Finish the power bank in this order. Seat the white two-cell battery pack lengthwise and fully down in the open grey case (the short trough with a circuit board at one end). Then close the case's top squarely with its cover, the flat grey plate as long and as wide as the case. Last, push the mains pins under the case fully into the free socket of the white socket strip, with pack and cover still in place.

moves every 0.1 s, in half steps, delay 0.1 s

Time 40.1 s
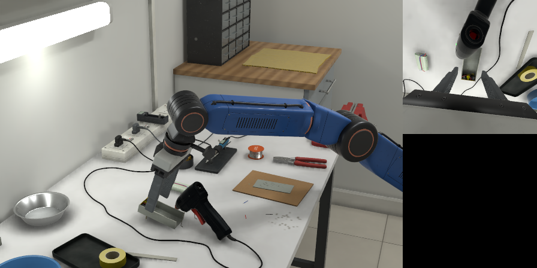C522 R468688576471595513459500409072

R493526504
R495518503
R500508500
R502500500
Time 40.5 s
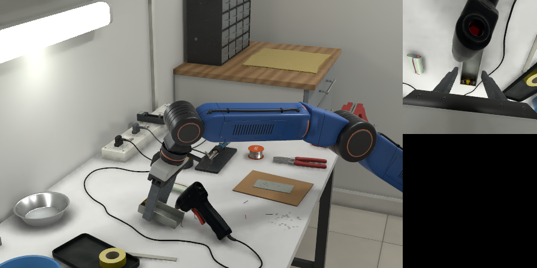C522 R467693577471595513459500409072

R502494500
R502494500500500500496
hold
R502496500500500500496
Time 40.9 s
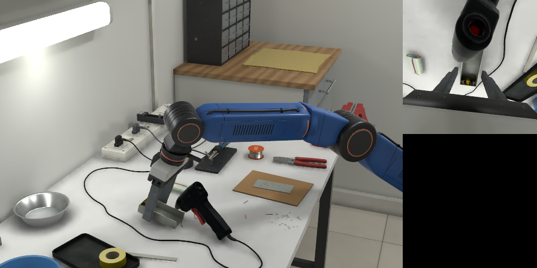C522 R467693577471595513459500409072

hold
hold
R502496500500500500496
hold
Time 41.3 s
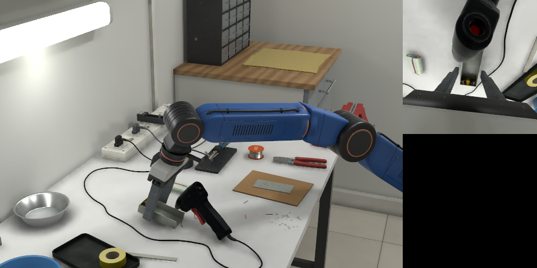C522 R467693577471595513459500409064

R502496500500500500496
hold
R502494500500500500496
hold
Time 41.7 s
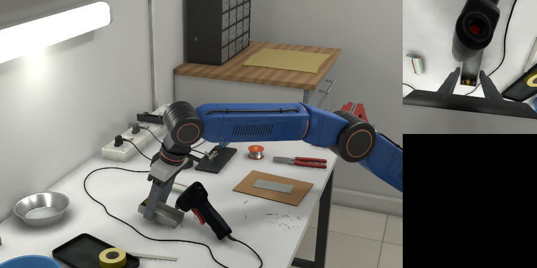C522 R467693577471595513459500409056

R502496500500500500496
hold
R503496497500500500496
hold
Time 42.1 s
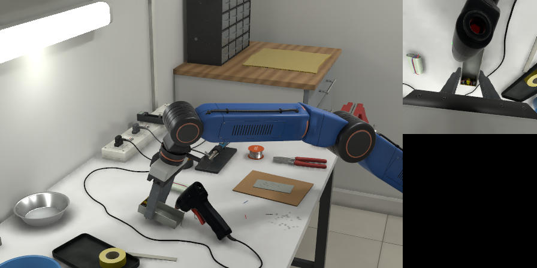C522 R467693577471595513459500409051

R502496500500500502496
R502496500500500502505
R502496500
hold
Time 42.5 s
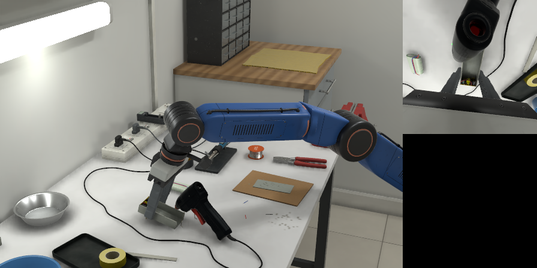C522 R467693577471595513459500409051

hold
R477482509504500509500
R457470519508500517500
R458466535508500517500
R476462552504500511500
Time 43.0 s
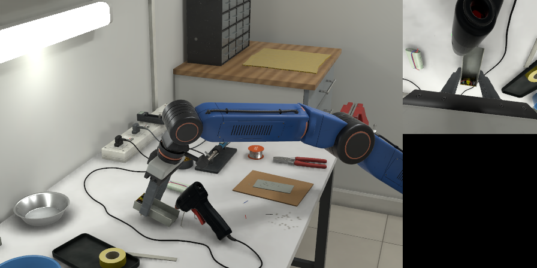C522 R461690580464592516459500409051

R508464574500500500500
R539472588496500489500
R562478589493500485500
R577484582493500487500
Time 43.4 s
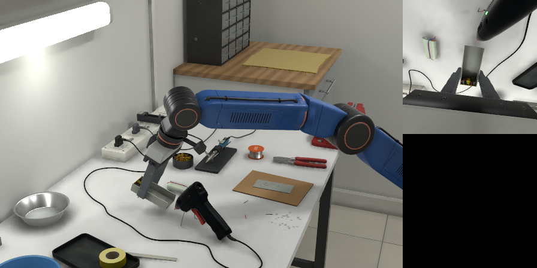C522 R463684596466593515459500409051

R589490571496502491500
R597496561499502494500
R599498555499500496500
R601498554499500496500
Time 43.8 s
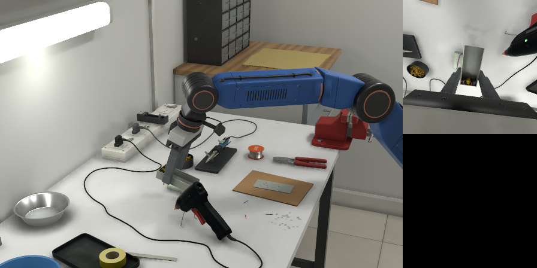C522 R482683611471595513459500409051

R602498556
R599498555499502496500
R599498555
R593504552499500496500
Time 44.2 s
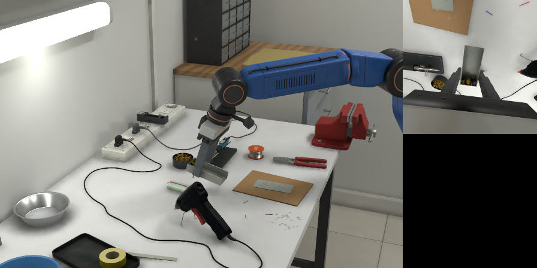C522 R503684624473596512458499409051

R564520533
R532538518
R511540506
R504526501500500500515
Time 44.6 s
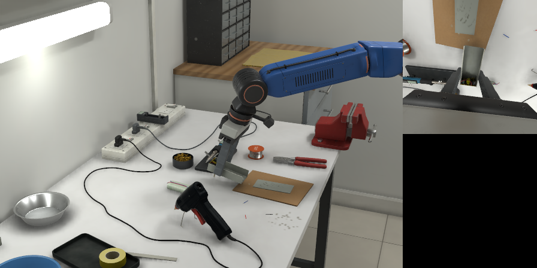C522 R514690630474596512458500409051

R502510498
R502502498
hold
hold
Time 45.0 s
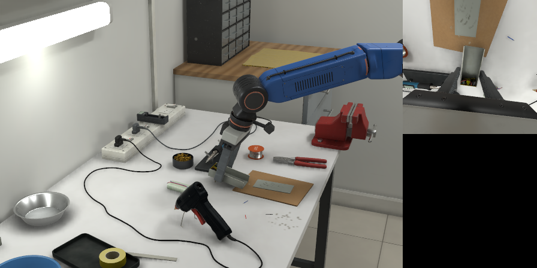C522 R514693630475596512458500409066

R502494500
hold
hold
R507470496
R515446493500498500520
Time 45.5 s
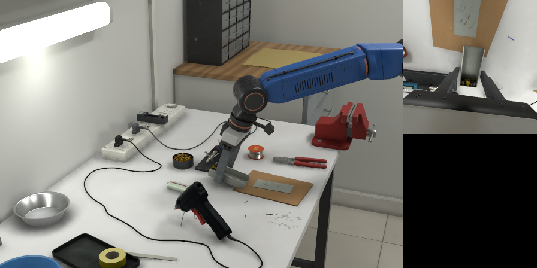C522 R515691630474596511459500409066

R516430490500486498500
R510434490499474494500
R496454491500466492500
R483478489503464493500
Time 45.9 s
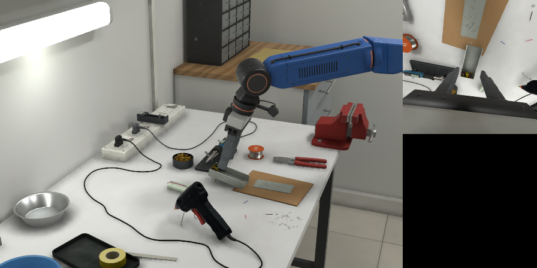C522 R516679628476597507474501403085

R473496489503464493500
R469500490503464493500
R467502491502464491500
R467502491503464493500
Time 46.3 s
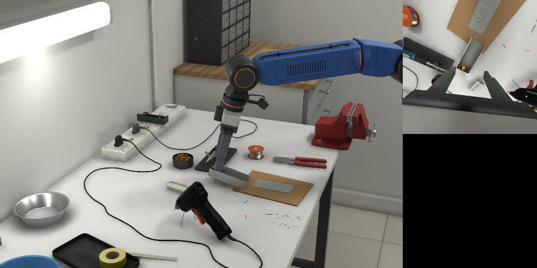C522 R509679626480598503501503400086

R467502491503464493500
R467502491503464493500
R467502491503464493500
R470502492503464493500
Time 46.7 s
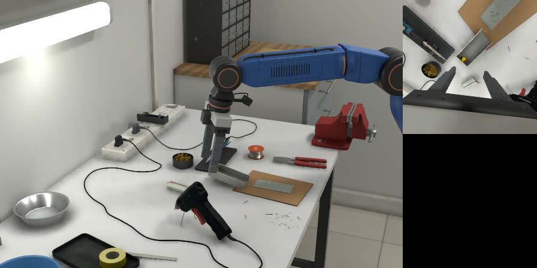C522 R502681624485599500528504404086

R470502492503464493500
R468504493503464493500
R467504491503464493500
R467502491503464493500
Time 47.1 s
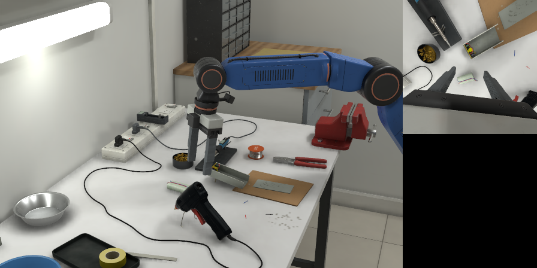C522 R495682623491600499553504415086

R470502492503464493500
R470502492503464493500
R468502493503464493500
R468502493503466493500
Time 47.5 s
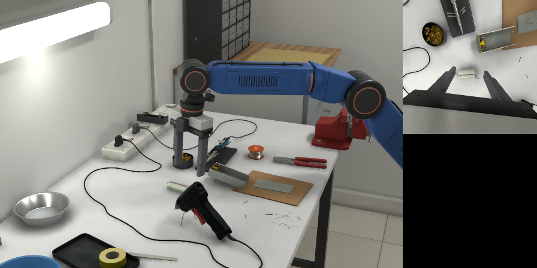C522 R488683621496600499574502433086

R474500493503472493500
R482498494503478495500
R491498498
hold
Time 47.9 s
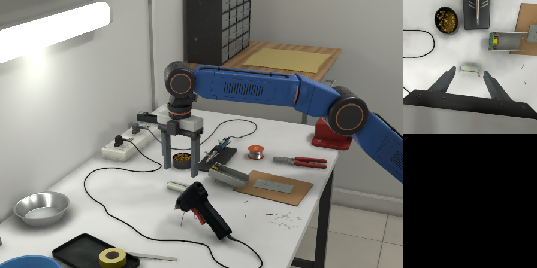C522 R483684620500600500584500446086

R504496499500500500500
hold
hold
R502494500
hold
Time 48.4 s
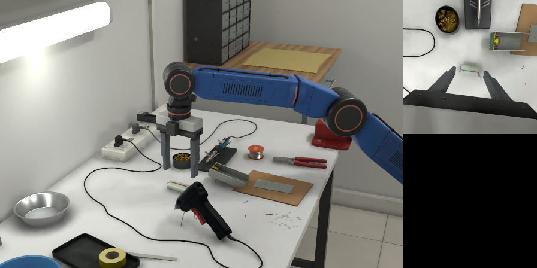C522 R483684620500600500584500446086

hold
R502496500
hold
R502500500
R502516498500498500500
R502534498498496502500
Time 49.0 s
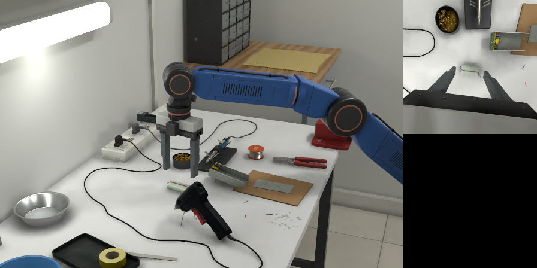C522 R483686620501600500584500446086

R500542498
R502538500
R502534498
R502522500500500500500
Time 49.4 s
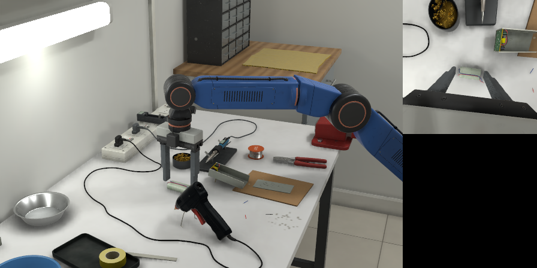C522 R483695620500600499585500447086

R502508500
hold
hold
R502496500500500500495
hold
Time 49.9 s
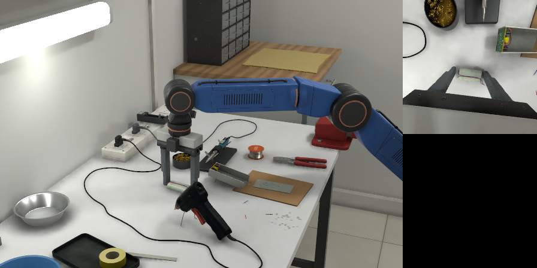C522 R483697620500600499585500447086

hold
hold
R502496498500500500495
hold
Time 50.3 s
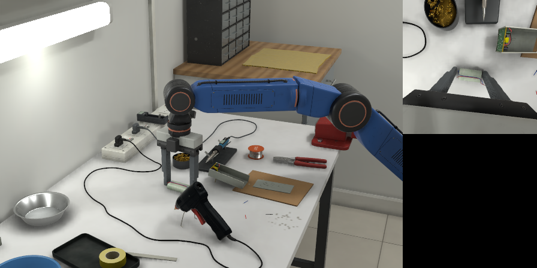C522 R483697620500600499585500447076

R502496500500500500495
hold
R502494500500500502495
hold
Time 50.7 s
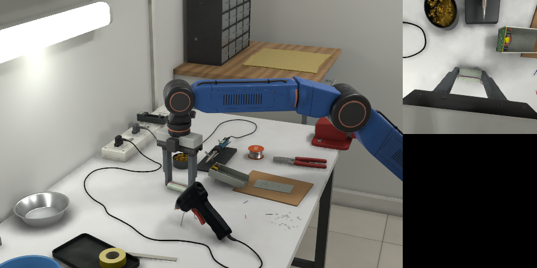C522 R483697620500600499585500447069

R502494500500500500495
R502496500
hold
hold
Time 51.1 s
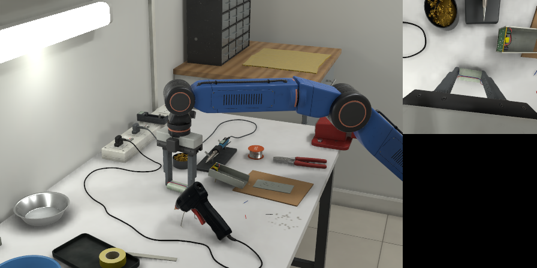C522 R483697620500600499585500447068

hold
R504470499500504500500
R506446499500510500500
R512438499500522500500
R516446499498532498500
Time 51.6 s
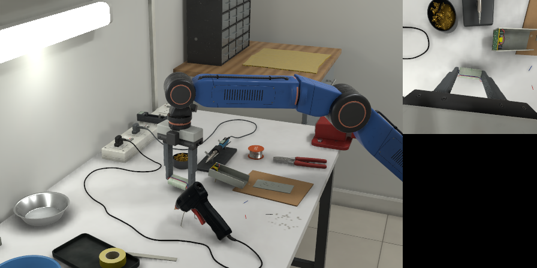C522 R484689620500600499580500441070

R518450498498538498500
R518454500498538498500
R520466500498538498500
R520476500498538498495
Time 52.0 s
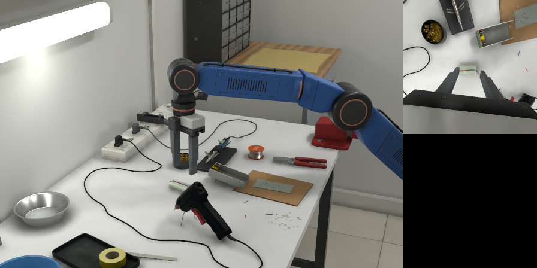C522 R487681620501600497561498420064

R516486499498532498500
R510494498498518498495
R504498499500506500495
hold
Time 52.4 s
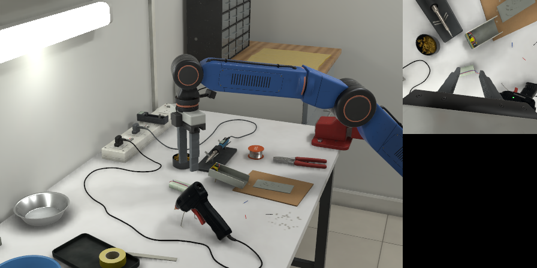C522 R489680620501600496548496412054

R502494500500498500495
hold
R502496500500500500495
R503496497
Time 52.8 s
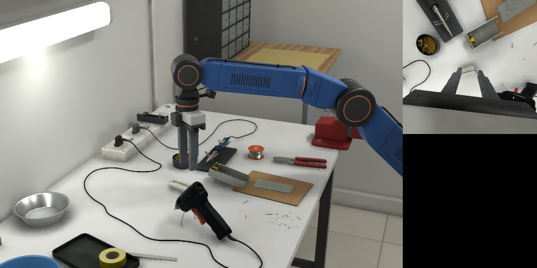C522 R489680620501600496548496412044

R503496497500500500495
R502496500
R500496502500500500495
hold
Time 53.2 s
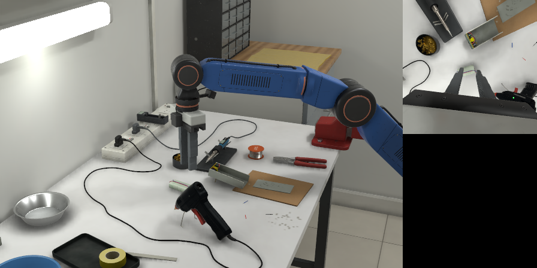C522 R489680620501600496548496412034

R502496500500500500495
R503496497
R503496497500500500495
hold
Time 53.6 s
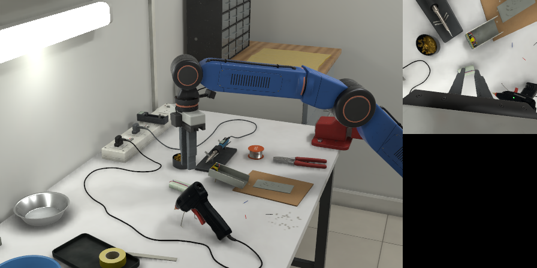C522 R489680620501600496548496412024

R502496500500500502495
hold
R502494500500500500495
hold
